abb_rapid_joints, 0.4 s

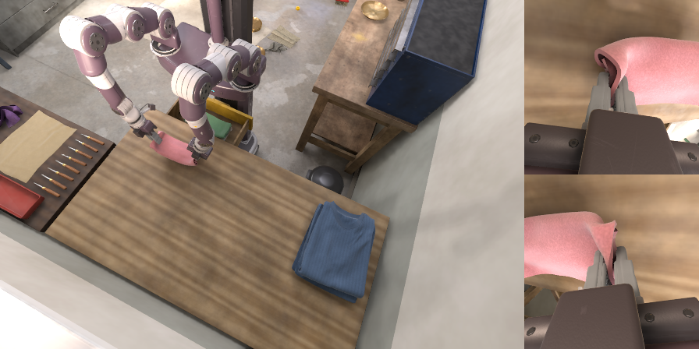R joints -2 60 -3 122 -89 -21 87, 390 -101 876, 0 35 -94, 6 -93 -35, 12. L joints -3 58 2 126 -61 -22 66, 374 99 872, 7 -34 -94, 4 -94 34, 9. Torso joints 796. Base. Camera 705 518 1884, -35 -10 -93, -43 90 7
T_ROB_R: MoveAbsJ [-1.5,59.9,-2.8,122.3,-89.4,-20.7,87.3], vmax, fine, tool0;
T_ROB_R: g_MoveTo 11.6;
T_ROB_L: MoveAbsJ [-2.8,57.5,1.9,126.3,-60.8,-22.4,65.5], vmax, fine, tool0;
T_ROB_L: g_MoveTo 9.0;
Set_torso [796.2];
Set_base [0.0,0.0,0.0];

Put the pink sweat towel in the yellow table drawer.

T_ROB_R: MoveAbsJ [0.7,51.2,5.0,130.7,-71.0,-20.8,68.5], vmax, fine, tool0;
T_ROB_R: g_MoveTo 7.9;
T_ROB_L: MoveAbsJ [-6.1,52.6,4.0,131.8,-57.9,-22.6,62.1], vmax, fine, tool0;
T_ROB_L: g_MoveTo 5.6;
Set_base [0.2,0.0,0.0];
